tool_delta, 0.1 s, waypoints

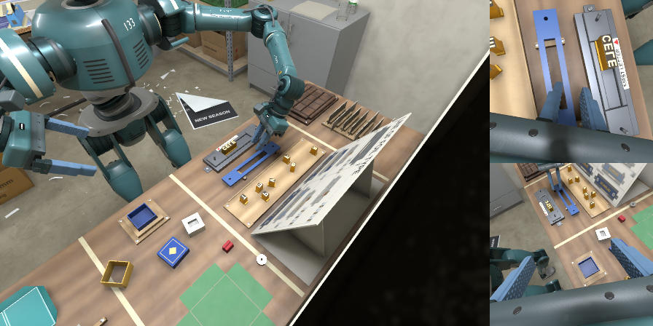R -326 394 370, 65 68 34, 46 0 -89, 110. L 42 616 610, -43 88 -18, -38 0 92, 26. Base. Camera 1534, 0 76 65, 100 0 0

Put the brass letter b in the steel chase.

R500500500 L474466486489479527500 B499500500
